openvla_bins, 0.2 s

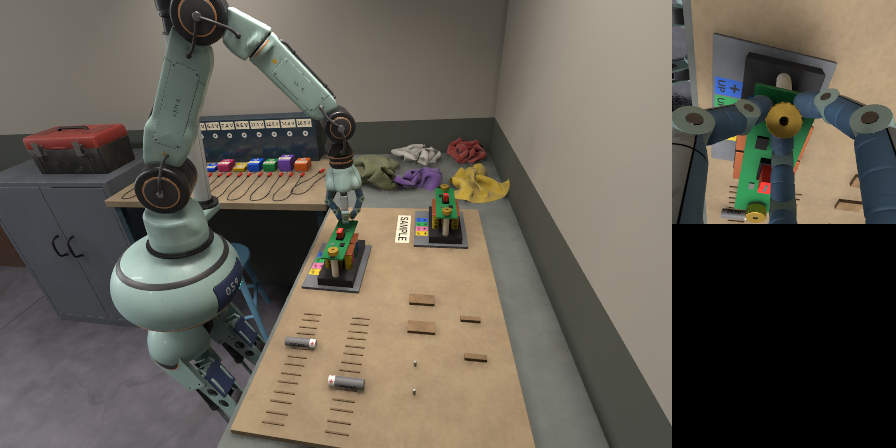R 28 -19 997, 9 86 50, 86 19 -48, 16, tips 0 -18 146, 17 7 146, -12 5 145. Base. Camera 1455, -9 -86 -50

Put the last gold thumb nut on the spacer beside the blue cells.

128 128 128 137 206 174 2 128 128 128 128 128 128 128 128 128 128 128 128
